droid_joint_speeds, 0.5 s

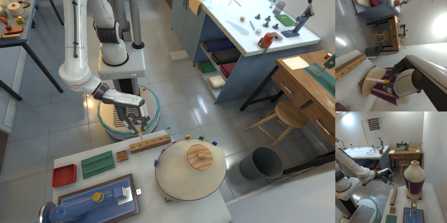R joints 7 13 112 -94 -65 28, 657 111 289, 67 17 -72, -24 97 1, 0, tips 31 53 177, 31 87 178, 9 62 106, -14 57 94, -30 54 89. Torso joints 509. Camera 949 143 881, -52 15 -84, 17 98 7

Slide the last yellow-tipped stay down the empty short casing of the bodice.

[-0.19, -0.12, -0.33, -0.11, -0.12, 0.43, 1.00, 0.000, 0.000, 0.000, 0.000, 0.000, 0.000, 0.000, 0.000, 0.000, 0.000, 0.000, 0.000, 0.000, 0.000, 0.000, 0.000]
